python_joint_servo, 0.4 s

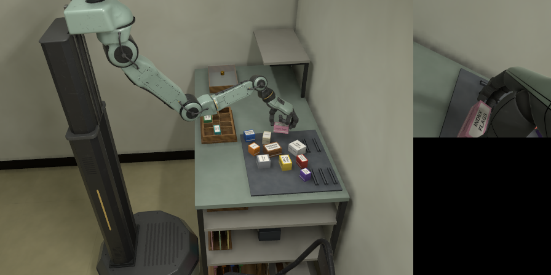R joints -18 31 73 -21 -73 36, 756 159 92, 0 0 -100, 95 -30 0, 69, tips 20 11 149, 31 99 150, 8 98 150, -14 48 76. Torso joints 716. Base. Camera 359 -1313 1178, 1 79 -61, 100 -5 -5
arm.servo_j([-0.310, 0.535, 1.266, -0.372, -1.269, 0.634])
arm.gripper.move(0.069)
arm.move_thumb(0.020, 0.011, 0.149)
arm.move_index(0.031, 0.099, 0.150)
arm.move_middle(0.008, 0.098, 0.150)
arm.move_ring(-0.014, 0.048, 0.076)
torso.move(0.716)
base.move(0.000, 0.000, 0.000)

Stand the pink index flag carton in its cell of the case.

arm.servo_j([-0.330, 0.417, 1.574, -0.194, -1.384, 0.272])
arm.gripper.move(0.054)
arm.move_thumb(0.020, 0.018, 0.149)
arm.move_index(0.030, 0.096, 0.150)
arm.move_middle(0.008, 0.093, 0.149)
arm.move_ring(-0.014, 0.050, 0.071)
